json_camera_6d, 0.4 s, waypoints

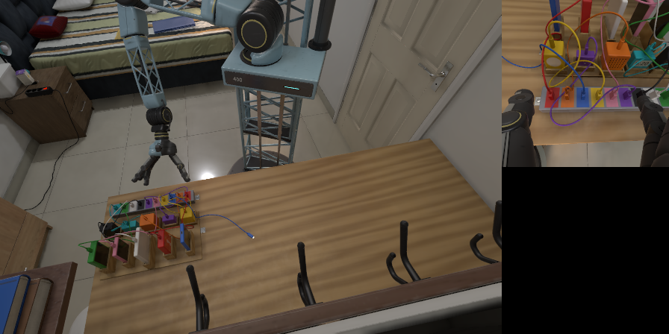R -377 54 1071, 8 99 9, -99 9 -8, 152, tips 0 -89 177, 30 125 157, 0 89 179, -30 125 157. Camera 1016, -4 -58 -81
{"arm": {"position": [-0.377, 0.054, 1.071], "rotation": [0.089, 0.079, -0.993, -0.993, 0.088, -0.082], "gripper": 0.152, "thumb": [0.000, -0.089, 0.177], "index": [0.030, 0.125, 0.157], "middle": [0.000, 0.089, 0.179], "ring": [-0.030, 0.125, 0.157]}}

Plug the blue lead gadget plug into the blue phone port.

{"arm": {"position": [-0.374, 0.048, 1.059], "rotation": [0.092, 0.077, -0.993, -0.993, 0.085, -0.085], "gripper": 0.150, "thumb": [0.000, -0.086, 0.176], "index": [0.030, 0.126, 0.156], "middle": [0.000, 0.084, 0.178], "ring": [-0.030, 0.125, 0.156]}}
